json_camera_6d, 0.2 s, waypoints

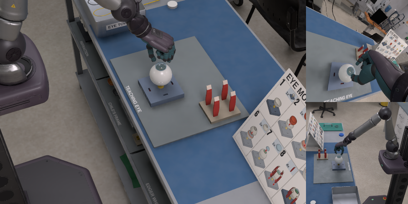R 28 -143 1644, 1 67 74, 100 6 -6, 20, tips 15 22 125, 15 71 125, 6 43 74, -10 41 66, -21 39 59. Base. Camera 1295, -1 -66 -75
{"arm": {"position": [0.028, -0.143, 1.644], "rotation": [0.086, -0.742, 0.664, 0.996, 0.059, -0.062], "gripper": 0.020, "thumb": [0.015, 0.022, 0.125], "index": [0.015, 0.071, 0.125], "middle": [0.006, 0.043, 0.074], "ring": [-0.010, 0.041, 0.066], "little": [-0.021, 0.039, 0.059]}, "base": [0.000, 0.000, 0.000]}

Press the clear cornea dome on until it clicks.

{"arm": {"position": [0.028, -0.143, 1.644], "rotation": [0.092, -0.741, 0.665, 0.996, 0.071, -0.059], "gripper": 0.009, "thumb": [0.015, 0.030, 0.125], "index": [0.015, 0.062, 0.126], "middle": [0.006, 0.043, 0.075], "ring": [-0.010, 0.041, 0.066], "little": [-0.022, 0.039, 0.059]}, "base": [0.000, 0.000, 0.000]}
